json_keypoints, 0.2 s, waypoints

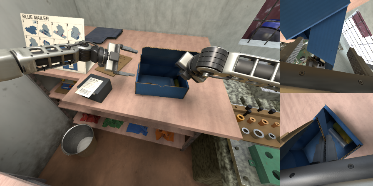R 529 -192 146, 70 -2 -71, -47 -76 -44, 2. L 573 30 159, 18 -91 -38, 73 -13 67, 97. Base. Head 0 49. Camera 118 0 469, 66 0 -75, 0 -100 0
{"right": {"points": [445.5, -189.2, 231.2, 534.6, -183.4, 150.3, 524.2, -200.0, 140.7]}, "left": {"points": [551.8, 138.6, 204.0, 615.8, 21.7, 198.0, 530.6, 37.4, 119.7]}, "base": [0.0, 0.0, 0.000], "head": [-0.001, 0.850]}

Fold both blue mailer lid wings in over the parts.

{"right": {"points": [445.3, -190.3, 231.3, 534.1, -184.7, 150.2, 524.5, -199.9, 141.2]}, "left": {"points": [526.6, 128.1, 216.7, 599.8, 17.0, 206.8, 514.8, 29.4, 127.7]}, "base": [-0.2, 0.0, 0.000]}
